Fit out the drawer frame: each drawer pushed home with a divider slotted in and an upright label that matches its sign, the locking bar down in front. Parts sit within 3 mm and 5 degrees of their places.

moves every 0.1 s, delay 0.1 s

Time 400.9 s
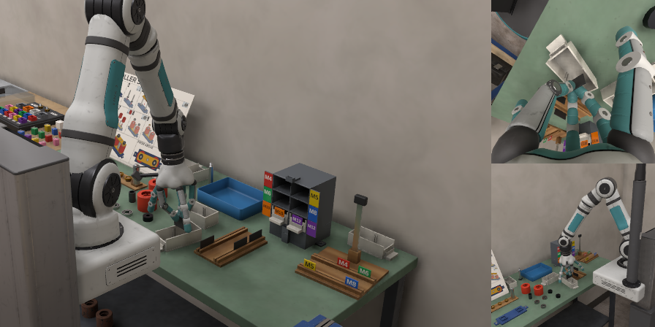C522 R464683620510599492579497561001t500493647i594470643m506507648r494507648l406470643e438541565

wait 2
R500502498501501499500t500509494i501500499m493491493r508491493l499500500
R500505498t500514491i500499500m490488490r510487490l501500500
R500505498501500499500t500515491i498500501m489487490r511487490l503501501
R500504498i497501502l504501502
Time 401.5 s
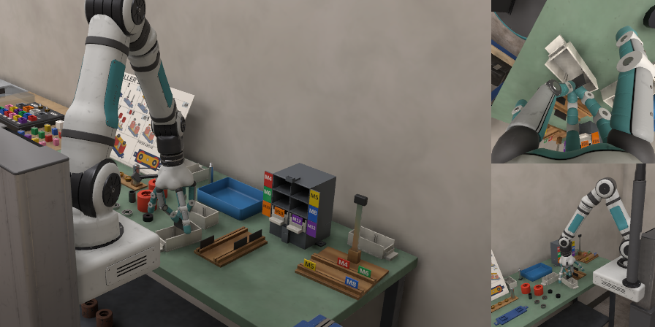C522 R464685620511599493579496561000t500493646i594470643m506506648r494506648l406470643e438541565

R499502499501500500500i496501502
R498500501501500501500t500514491i497501501
R499499501502500501500
R500499500503500502500
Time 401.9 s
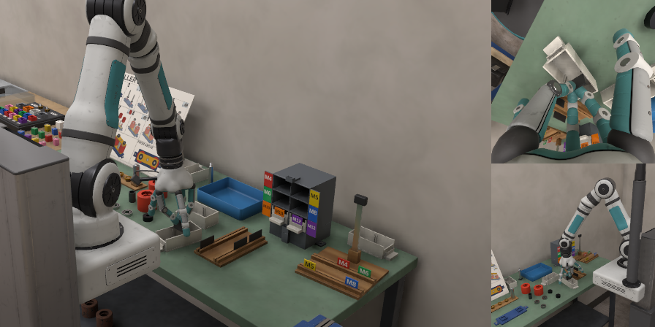C522 R463686620511599494579495561000t500493646i590471645m506506648r494506648l409471645e438542566

R500500498503500502500
R500500498502500502500
R500501499502500501500
R500501499502500501500l501500500
